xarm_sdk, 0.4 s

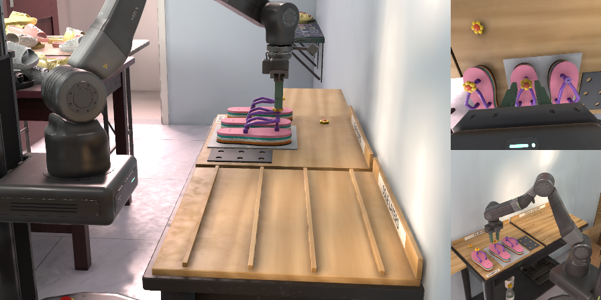R 521 285 97, -1 0 -100, 0 -100 0, 36. Base. Camera 531 -1320 459, -9 95 -30, 100 9 -1
arm.set_servo_cartesian([521.4, 285.2, 96.6, 180.0, 0.3, 0.0])
arm.set_gripper_position(278)
base.move(0.0, 0.0, 0.0)

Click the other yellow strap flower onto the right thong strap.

arm.set_servo_cartesian([572.6, 327.0, 100.4, 179.9, 0.1, 10.7])
base.move(0.0, -0.1, 0.0)
